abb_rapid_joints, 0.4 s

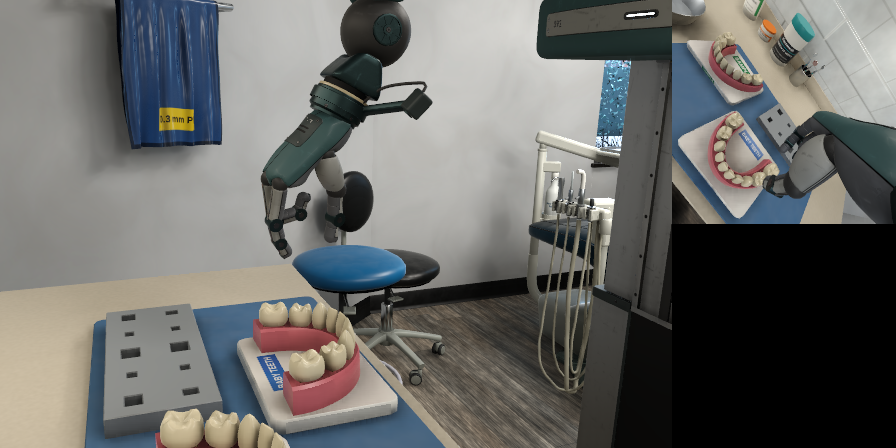R joints 2 50 127 -25 -15, 478 -6 1068, -14 -15 -98, 97 17 -17, 26, tips 15 18 125, 15 75 126, 6 43 74. Torso joints 971. Base. Camera 660 630 1248, -31 -92 -24, -95 32 1
MoveAbsJ [1.7,49.9,127.0,-25.0,-14.5], vmax, fine, tool0;
g_MoveTo 25.8;
Set_thumb [15.2,18.3,124.5];
Set_index [15.3,75.0,125.9];
Set_middle [6.3,43.2,73.8];
Set_torso [971.0];
Set_base [0.0,0.0,0.0];

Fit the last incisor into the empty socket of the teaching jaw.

MoveAbsJ [2.4,49.2,125.5,-22.7,-15.2], vmax, fine, tool0;
g_MoveTo 25.6;
Set_thumb [15.3,18.1,124.4];
Set_index [15.3,74.9,125.9];
Set_middle [6.3,43.6,73.1];
Set_base [0.1,0.0,0.0];
